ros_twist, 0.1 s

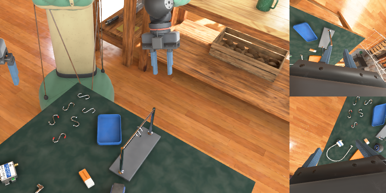R 881 -103 292, 0 0 -100, 0 100 0, 110. L 800 382 245, 47 10 -88, 37 88 30, 38. Camera 1473 191 843, -68 14 -72, 12 99 9

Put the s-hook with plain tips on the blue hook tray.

right_twist: {linear: {x: 0.000, y: 0.002, z: 0.000}, angular: {x: 0.00, y: 0.00, z: 0.00}}
right_gripper: {position: 0.110}
left_twist: {linear: {x: 0.145, y: -0.125, z: -0.071}, angular: {x: 0.20, y: -0.39, z: -0.51}}
left_gripper: {position: 0.038}
